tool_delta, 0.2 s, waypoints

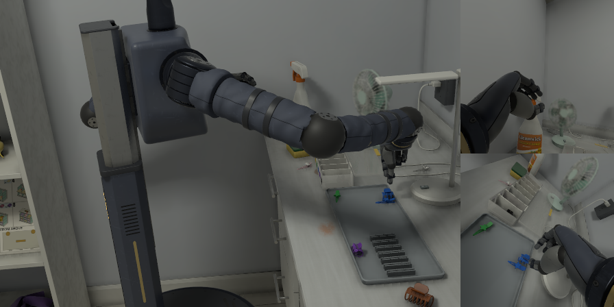R 378 681 1361, 0 100 0, 3 0 100, 14, tips 15 26 125, 16 66 125, 6 44 74, -10 41 66, -22 39 59. L 28 521 1758, 98 13 -16, -20 86 -48, 15, tips 15 -32 124, 21 -62 125, 4 -62 125, -13 -62 121, -28 -64 109. Base. Camera 753, -3 39 92, 100 8 0

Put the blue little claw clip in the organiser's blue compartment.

R498493510500500497501t500500500i500500500m500500500r500500500l500500500 L500500500500500500501t501500500m500500500l500500500 B500500500
